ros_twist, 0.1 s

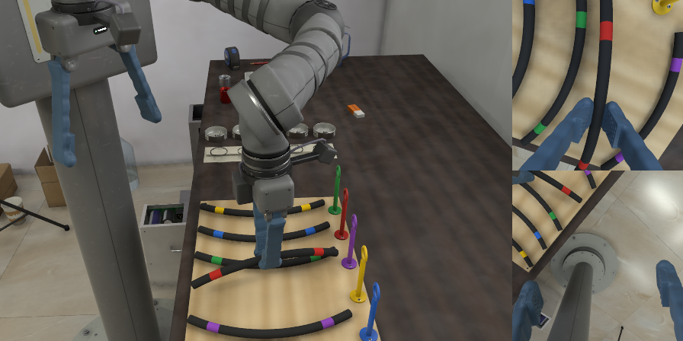R 400 -115 1088, 0 0 -100, 15 -99 0, 124. L 552 22 881, 1 0 -100, 88 -47 0, 11. Camera 924 -348 1384, -61 57 -55, 69 72 -2

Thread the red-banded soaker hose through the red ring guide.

right_twist: {linear: {x: 0.000, y: 0.000, z: 0.000}, angular: {x: 0.00, y: 0.00, z: 0.00}}
right_gripper: {position: 0.124}
left_twist: {linear: {x: -0.019, y: -0.024, z: 0.065}, angular: {x: 0.01, y: -0.02, z: -0.17}}
left_gripper: {position: 0.000}
